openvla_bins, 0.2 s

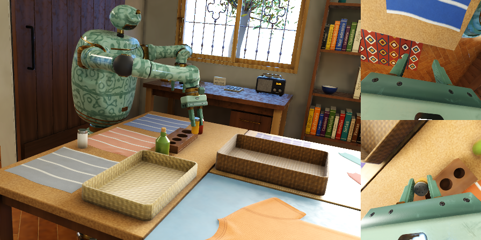R 72 15 1473, 13 99 -2, -80 10 -59, 31. L -12 -178 1976, -9 96 27, -91 -19 37, 60. Base. Camera 505, 8 -96 -26

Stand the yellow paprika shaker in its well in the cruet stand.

97 131 105 128 128 128 54 128 128 128 128 128 128 139 128 128 128
